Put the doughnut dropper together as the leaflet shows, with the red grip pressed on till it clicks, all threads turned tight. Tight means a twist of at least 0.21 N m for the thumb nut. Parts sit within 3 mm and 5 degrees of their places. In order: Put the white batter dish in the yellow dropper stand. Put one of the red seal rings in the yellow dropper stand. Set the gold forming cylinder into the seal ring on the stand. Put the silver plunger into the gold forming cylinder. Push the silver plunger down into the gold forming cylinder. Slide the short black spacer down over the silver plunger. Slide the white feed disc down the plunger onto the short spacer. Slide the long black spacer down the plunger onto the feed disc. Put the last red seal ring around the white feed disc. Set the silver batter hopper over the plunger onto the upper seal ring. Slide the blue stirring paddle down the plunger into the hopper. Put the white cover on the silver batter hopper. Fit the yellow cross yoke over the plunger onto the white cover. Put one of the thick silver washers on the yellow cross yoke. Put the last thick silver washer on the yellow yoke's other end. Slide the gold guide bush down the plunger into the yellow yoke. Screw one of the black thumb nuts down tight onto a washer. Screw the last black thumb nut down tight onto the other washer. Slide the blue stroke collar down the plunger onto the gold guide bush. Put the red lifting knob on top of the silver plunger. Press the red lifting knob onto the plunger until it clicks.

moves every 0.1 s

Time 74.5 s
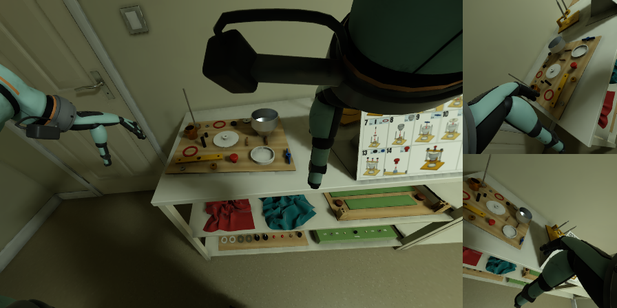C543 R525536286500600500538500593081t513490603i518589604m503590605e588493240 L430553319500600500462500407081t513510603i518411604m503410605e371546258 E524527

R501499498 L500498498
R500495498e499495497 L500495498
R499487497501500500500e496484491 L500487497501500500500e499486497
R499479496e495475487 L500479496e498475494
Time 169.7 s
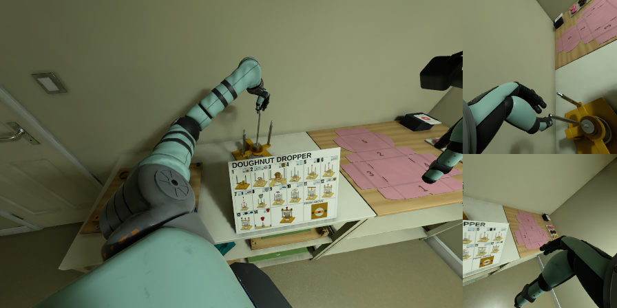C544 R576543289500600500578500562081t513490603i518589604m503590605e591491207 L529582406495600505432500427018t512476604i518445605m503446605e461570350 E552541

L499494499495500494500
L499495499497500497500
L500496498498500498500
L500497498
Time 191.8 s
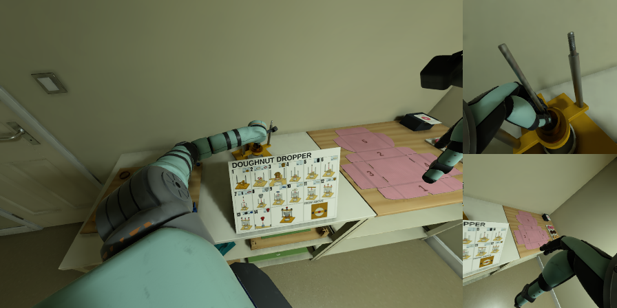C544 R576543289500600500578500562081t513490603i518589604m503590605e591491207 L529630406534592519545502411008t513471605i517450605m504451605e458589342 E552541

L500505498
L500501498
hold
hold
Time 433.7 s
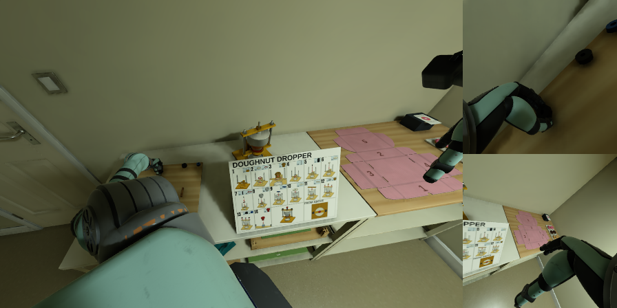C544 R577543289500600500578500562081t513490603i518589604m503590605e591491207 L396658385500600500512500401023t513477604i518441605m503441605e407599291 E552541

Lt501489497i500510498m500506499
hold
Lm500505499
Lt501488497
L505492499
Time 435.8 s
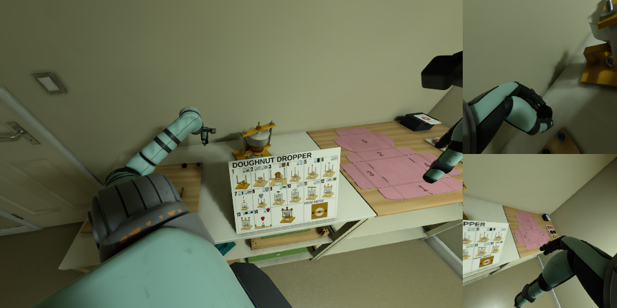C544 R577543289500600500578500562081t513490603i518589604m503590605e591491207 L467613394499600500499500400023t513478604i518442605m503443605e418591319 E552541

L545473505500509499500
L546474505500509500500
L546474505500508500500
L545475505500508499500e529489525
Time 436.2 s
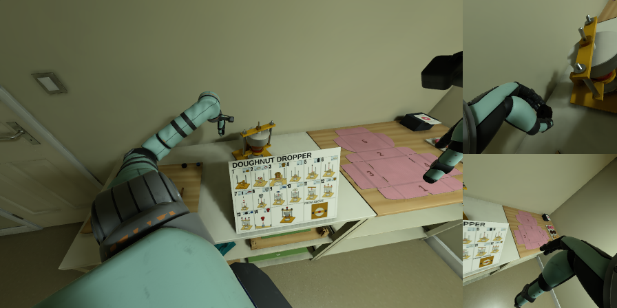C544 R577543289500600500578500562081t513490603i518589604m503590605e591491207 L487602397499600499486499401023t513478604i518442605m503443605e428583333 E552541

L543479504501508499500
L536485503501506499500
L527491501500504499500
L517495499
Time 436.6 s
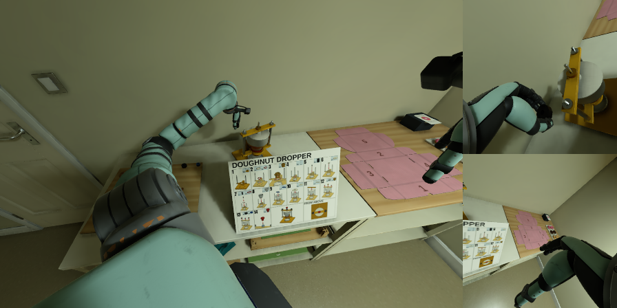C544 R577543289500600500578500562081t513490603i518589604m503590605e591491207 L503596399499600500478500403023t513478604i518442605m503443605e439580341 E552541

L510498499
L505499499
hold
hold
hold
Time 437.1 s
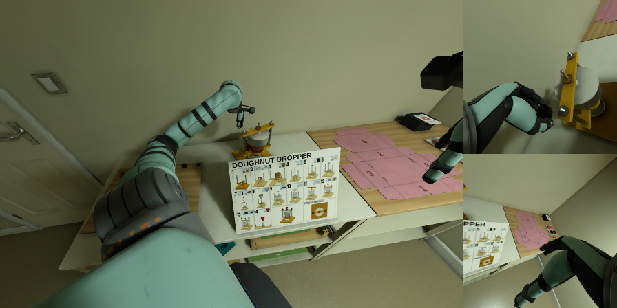C544 R577543289500600500578500562081t513490603i518589604m503590605e591491207 L506596399500600500477500403023t513478604i518442605m503443605e441580341 E552541

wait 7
L499498498
hold
hold
hold
hold
hold
hold
L506499496501500500500
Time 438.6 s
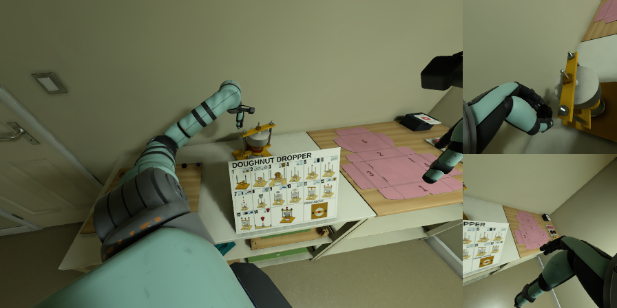C544 R577543289500600500578500562081t513490603i518589604m503590605e591491207 L506596399500600500477500403023t513478604i518442605m503443605e441580341 E552541

L512501495502500501500
L512501495t502488497i499509498
L509501495
L506500497
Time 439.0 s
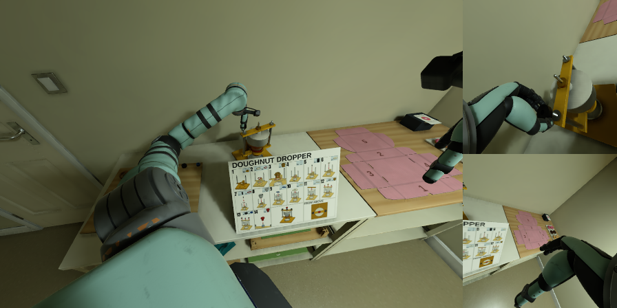C544 R577543289500600500578500562081t513490603i518589604m503590605e591491207 L511598398499600501477501403023t514478604i518442605m503443605e444581342 E552541

L503500498501500500500
L501500498
L500501498
L499502498
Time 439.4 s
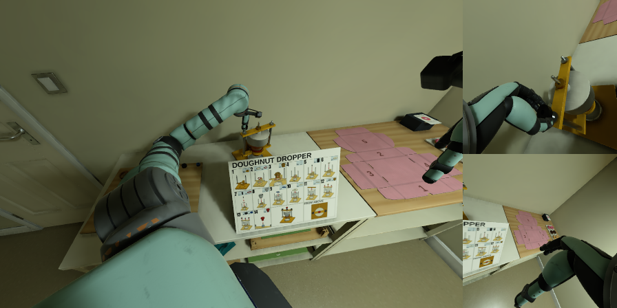C544 R577543289500600500578500562081t513490603i518589604m503590605e591491207 L512599398499600502477502403023t514478604i518442605m503443605e445582342 E552541

L499502498
L500502498
L500502498
hold
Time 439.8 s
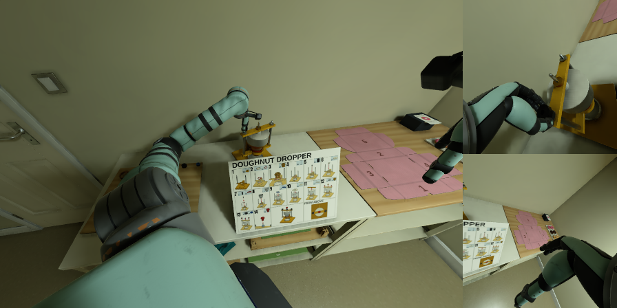C544 R577543289500600500578500562081t513490603i518589604m503590605e591491207 L511600398499600502477502403023t514478604i518442605m503443605e444583342 E552541

hold
hold
L500500499
L500502499
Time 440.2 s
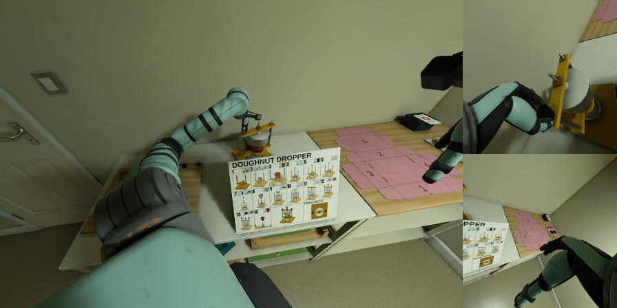C544 R577543289500600500578500562081t513490603i518589604m503590605e591491207 L511601398499600502477502403023t514478604i518442605m503443605e444583342 E552541

L500501498
hold
hold
hold
L500498498499500500500t500494499i500504499m500502499
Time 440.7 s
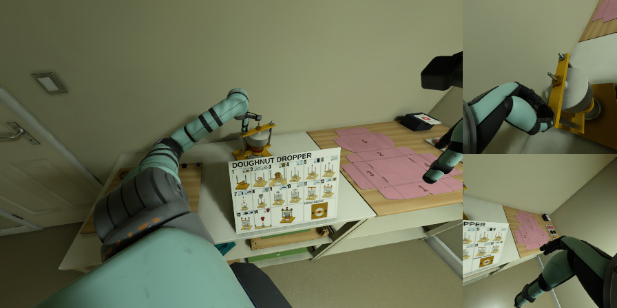C544 R577543289500600500578500562081t513490603i518589604m503590605e591491206 L512602398499600502477502403023t514478604i518442605m503443605e444583341 E552541

L499497499498500499500t500501500i500501500m500501500
L493497500i500499500m500499500
L486498499t500501500i500498500m500498500
L486498495t500502500i500498500m500497500
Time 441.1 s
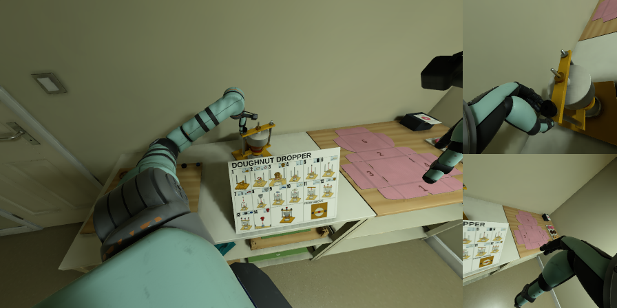C544 R577543289500600500578500562081t513490603i518589604m503590605e590491206 L508602398500600500477500403026t514479604i518438606m503442605e441583341 E552541

L492498490t500503500i500499500m500497500
L502498491
L509498494
L512498494i500505499
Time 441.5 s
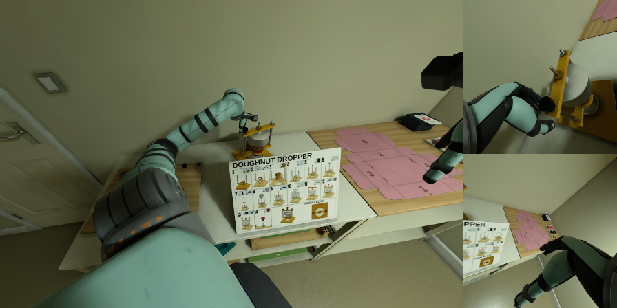C544 R577543289500600500578500562081t513490603i518589604m503590605e591491206 L509602395500600500478500403034t514482604i517432606m503439605e441583340 E552541

L514498493i501507499
L514498493i501509499
L514498492i500510499
L513498492i500509499m501507499
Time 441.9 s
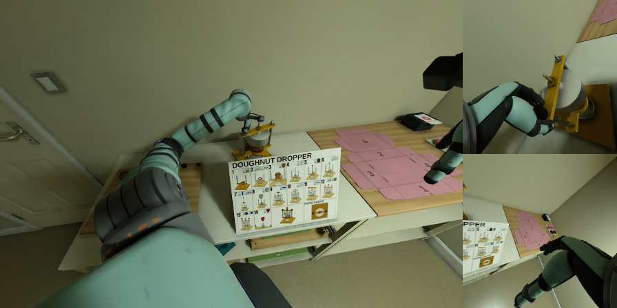C544 R577543289500600500578500562081t513490603i518589604m503590605e591491206 L515601394499600501477500403033t514482604i518440605m503432606e446583341 E552541

L511498495i500506499m502510498
L505499508i500499500m501511498
L498498520i500497501m501510498
L491498517m500503499e502502500
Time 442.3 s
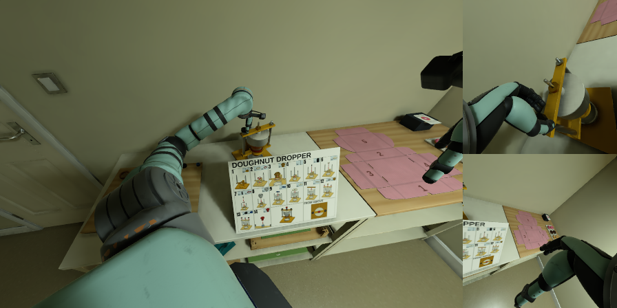C544 R576543289500600500578500562081t513490603i518589604m503590605e590491207 L515601400500600500477500403028t514482604i518440605m504443604e448583343 E552541

L486498508t499500500m500498500
L483498504500500500500i500499500m500496501
L482499502t493497500
L484499492t492493500
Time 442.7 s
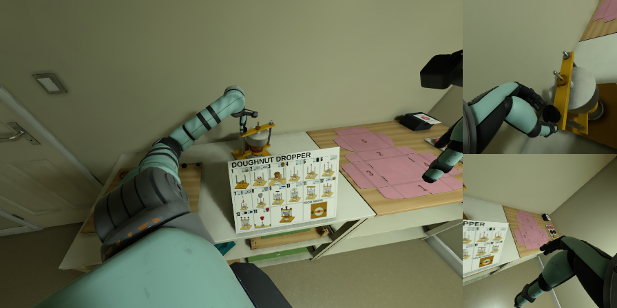C544 R576543289500600500578500562081t513490603i518589604m503590605e590491207 L508601401500600500477500403034t514486605i518438605m504439605e444583342 E552541

L489499481t494493499
L499498483t499498499
L508498490t501500500
L513498493i500504499
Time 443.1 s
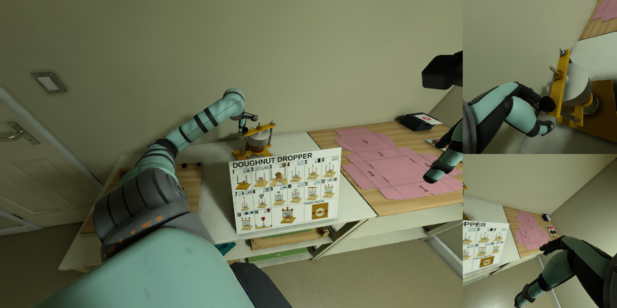C544 R577543289500600500578500562081t513490603i518589604m503590605e591491206 L509602395500600500478500403034t512482604i517432606m504439605e441583340 E552541

L514498493i501507499
L514498493t501501500i501510499
L514498492i501511499m500503499
L512498492i500510499m500507499
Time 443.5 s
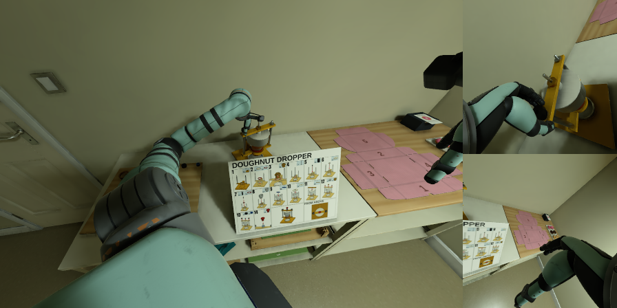C544 R577543289500600500578500562081t513490603i518589604m503590605e591491206 L514601394500600500477500403035t513483604i518440605m503431606e445583341 E552541

L511498495i500507499m501509498
L505499508i500499501m501510498
L498498520i500496501m501509498
L491498517m500503499
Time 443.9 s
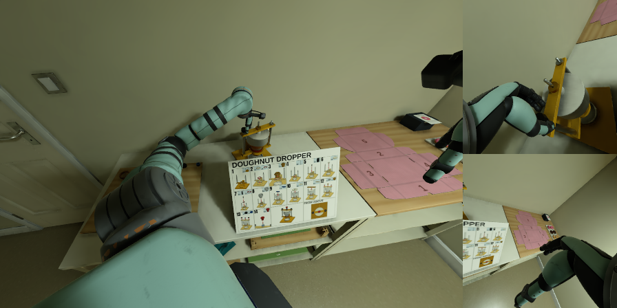C544 R576543289500600500578500562081t513490603i518589604m503590605e590491207 L515601400500600499477499403030t513483604i518440605m504441604e448583343 E552541

L486498508m500498500
L483498504m500497501
L482499502t495496500
L485499491t494493499
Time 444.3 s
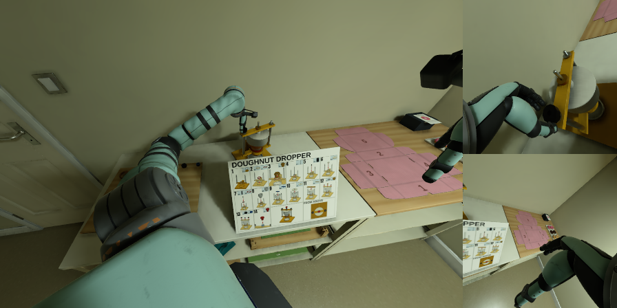C544 R576543289500600500578500562081t513490603i518589604m503590605e590491207 L508601401500600500477500403034t514486605i518439605m504439605e443582342 E552541

L490499481t496492499
L499499483t499498500
L508498490t501500500
L513498493
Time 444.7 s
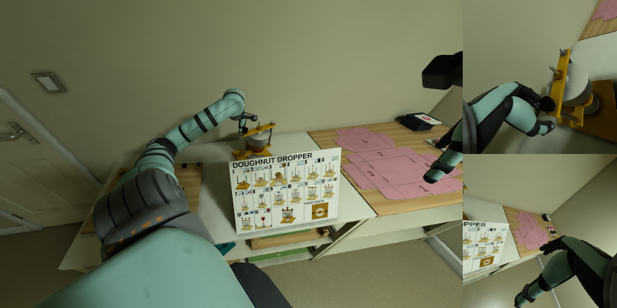C544 R577543289500600500578500562081t513490603i518589604m503590605e591491206 L509602395500600500478500403034t512482604i517432606m504439605e441582340 E552541

L514498493t501501500i501506499
L514498493i501509499
L514498492i500511499
L512498492i500510499m500506499
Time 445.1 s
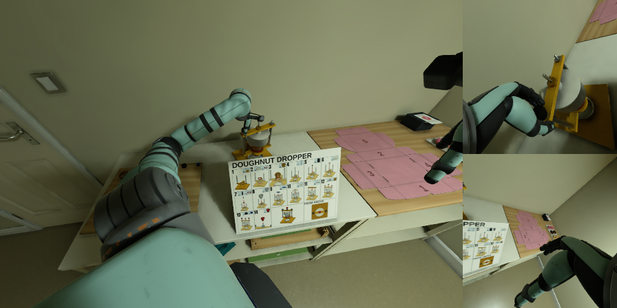C544 R577543289500600500578500562081t513490603i518589604m503590605e591491206 L514602394500600500477500403034t513483604i518440605m503432606e444582341 E552541

L510498495i500505499m500509498
L505498508i500498500m500510498
L500498520m501509498
L498499515i500496501m501504499
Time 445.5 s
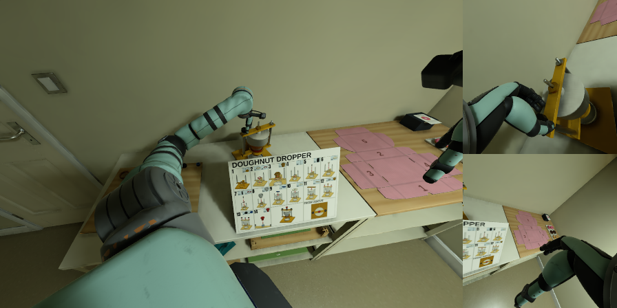C544 R576543289500600500578500562081t513490603i518589604m503590605e590491207 L516602400500600500477499403029t513483604i518440605m504441604e448582343 E552541

L499499505m500499500
Lm500497501
hold
L499498498
